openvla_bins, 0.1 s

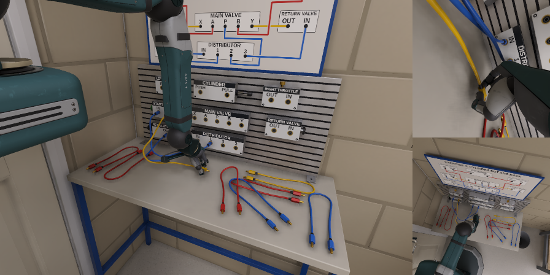R -5 132 848, 37 86 36, 13 -42 90, 0, tips 19 36 105, 18 58 108, 7 44 65. Camera 466, 2 -92 -39

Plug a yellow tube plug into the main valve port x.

127 116 124 121 123 122 1 128 128 128 128 128 128 128 128 128
